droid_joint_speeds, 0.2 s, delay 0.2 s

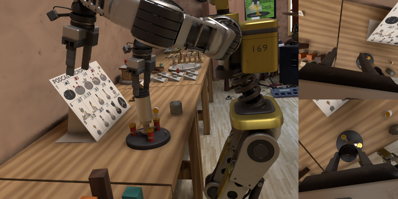R joints 103 -8 -91 94 -88 92 -59, 335 111 1017, 19 -7 -98, -34 -94 0, 54. L joints 125 68 -99 107 -82 92 -145, 446 321 1148, 34 -3 -94, -7 -100 1, 67. Torso joints 421. Base. Camera 29 1023 1256, 28 -92 -28, -96 -26 -13

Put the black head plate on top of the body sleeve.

[0.00, -0.01, 0.00, -0.02, 0.00, 0.00, -0.01, 0.60, 0.00, 0.00, 0.00, 0.00, 0.00, 0.00, 0.00, 0.39, -0.001, 0.000, 0.000, 0.00]
